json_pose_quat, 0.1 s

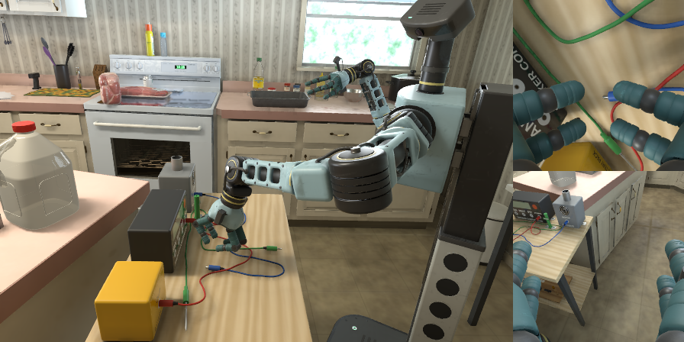R 464 -269 343, 60 72 -36, 76 -65 -4, 112, tips 19 -66 131, 19 66 131, -19 66 131, -19 -66 131. L 433 454 49, 26 16 -95, -96 -5 -28, 20, tips 19 18 109, 19 -18 109, -19 -18 110, -19 18 109. Base. Camera -5 1040 567, 45 -81 -39, -87 -50 4
{"right": {"position": [0.464, -0.269, 0.343], "rotation": [0.252, -0.753, -0.333, -0.509], "gripper": 0.112, "thumb": [0.019, -0.066, 0.131], "index": [0.019, 0.066, 0.131], "middle": [-0.019, 0.066, 0.131], "ring": [-0.019, -0.066, 0.131]}, "left": {"position": [0.433, 0.454, 0.049], "rotation": [0.151, -0.724, 0.671, -0.042], "gripper": 0.020, "thumb": [0.019, 0.018, 0.109], "index": [0.019, -0.018, 0.109], "middle": [-0.019, -0.018, 0.110], "ring": [-0.019, 0.018, 0.109]}, "base": [0.000, 0.000, 0.000]}

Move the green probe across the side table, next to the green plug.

{"right": {"rotation": [0.252, -0.754, -0.332, -0.508]}, "left": {"position": [0.396, 0.511, 0.046], "rotation": [0.082, -0.799, 0.596, -0.021], "thumb": [0.019, 0.019, 0.109], "ring": [-0.019, 0.018, 0.110]}}
